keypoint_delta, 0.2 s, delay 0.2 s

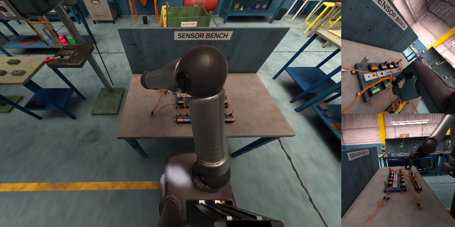R 31 530 526, 29 95 13, 73 -31 62, 3, tips 15 34 124, 16 59 126, 7 45 64, -10 42 57, -22 41 51. Base. Head 0 57. Camera 763, 0 84 54, 100 0 0

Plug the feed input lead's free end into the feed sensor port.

R639499496449492562445496555t501512496i501490497m500500500r500501499l501499501 B500500500
